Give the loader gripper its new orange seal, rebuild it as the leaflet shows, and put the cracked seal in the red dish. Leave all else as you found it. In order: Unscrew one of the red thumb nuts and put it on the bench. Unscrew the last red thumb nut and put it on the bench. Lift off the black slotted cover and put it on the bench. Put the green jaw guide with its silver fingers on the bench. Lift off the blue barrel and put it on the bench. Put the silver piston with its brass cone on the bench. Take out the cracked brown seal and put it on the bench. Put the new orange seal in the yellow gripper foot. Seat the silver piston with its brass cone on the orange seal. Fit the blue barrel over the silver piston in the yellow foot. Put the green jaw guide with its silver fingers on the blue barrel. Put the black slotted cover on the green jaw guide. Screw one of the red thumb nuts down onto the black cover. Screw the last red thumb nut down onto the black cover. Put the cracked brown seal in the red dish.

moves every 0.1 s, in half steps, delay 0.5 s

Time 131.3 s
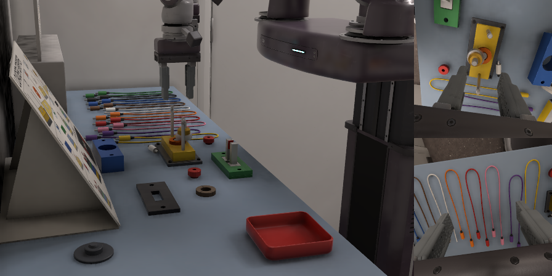C517 R485553623500600500534500406094e514435605 L483570552500600500404500472053e522458528

L504504498501500502503
hold
hold
hold
hold
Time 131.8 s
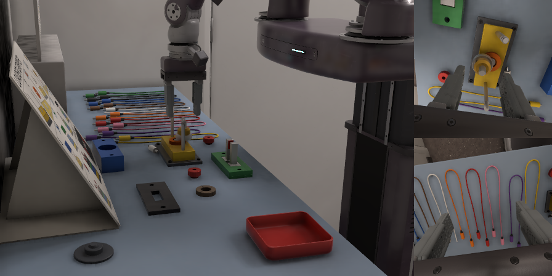C517 R485553623500600500534500406094e514435605 L486580553500600500404500472053e520464532

L502518499
L503536501499500498500
L503546501
L502546499
L502536499
L502522499
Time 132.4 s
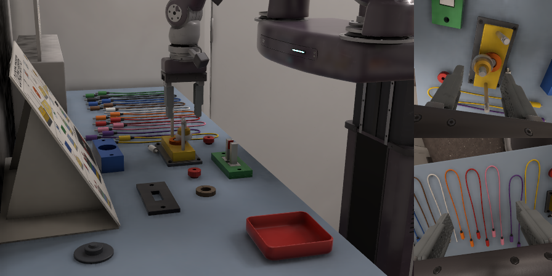C517 R485553623500600500534500406094e514435605 L486580553500600500404500472056e520465532

L504508498
hold
L502498499
L502498499501500502478
hold
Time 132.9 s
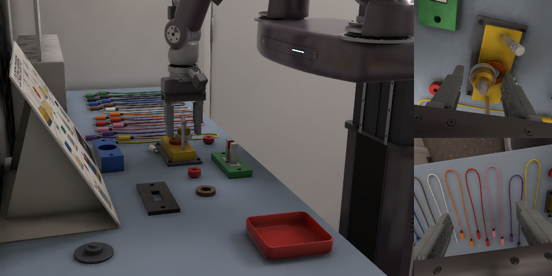C517 R485553623500600500534500406094e514435605 L487592554501600499404501472056e517474534

L502498499
hold
L502498499500500500496
hold
hold
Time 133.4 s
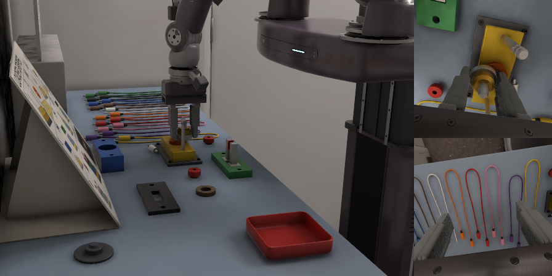C517 R485553623500600500534500406094e514435605 L487593553500600500404500472038e517475534

hold
hold
L501498497
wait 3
L498482496
L493470495
L486478491
L482496487500502500500
L488510490
L497516495500500500500
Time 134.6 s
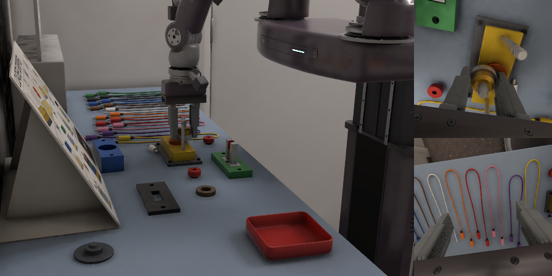C517 R485553623500600500534500406094e514435605 L487592553500600500404500472037e517475534

L504512498
hold
hold
hold
L502500499
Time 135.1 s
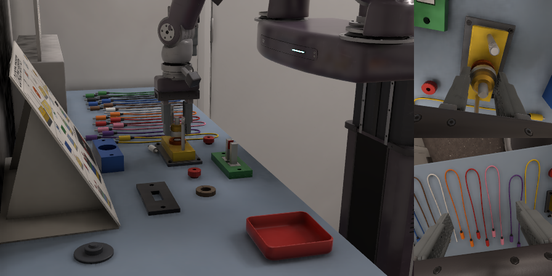C517 R485553623500600500534500406094e514435605 L483591551500600500404500473037e516473532

hold
L502504499
L502504499
L502502499
hold
hold
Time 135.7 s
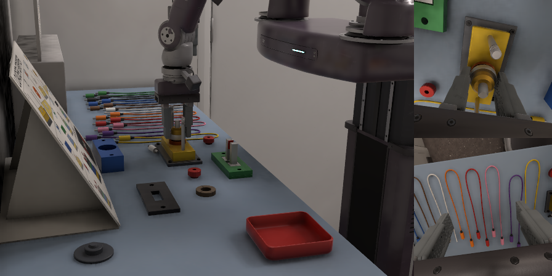C517 R485553623500600500534500406094e514435605 L483592551500600500404500473037e515475532

L502498499
hold
hold
hold
L502498499500500500518
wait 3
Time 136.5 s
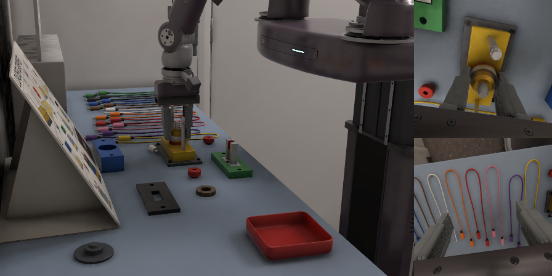C517 R485553623500600500534500406094e514435605 L483593551500600500404500473037e515476533

L504490498
L504472498
L501452497
L496434497
L481436499500496500487
L449464497500488500500
